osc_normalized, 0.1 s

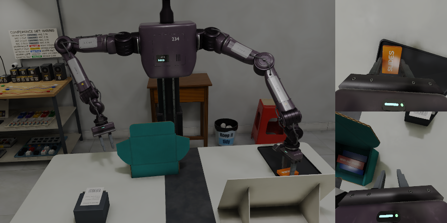R 288 -337 146, 33 20 -92, 35 -93 -8, 32. L 448 531 41, 0 1 -100, -98 -18 0, 49. Base. Camera 1555 -92 846, -92 5 -38, 7 100 -4

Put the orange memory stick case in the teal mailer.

[-0.001, 0.003, 0.002, 0.000, 0.000, 0.000, 0.42, -0.039, -0.077, 0.132, -0.011, 0.002, 0.000, 0.29, 0.000, 0.000, 0.000]
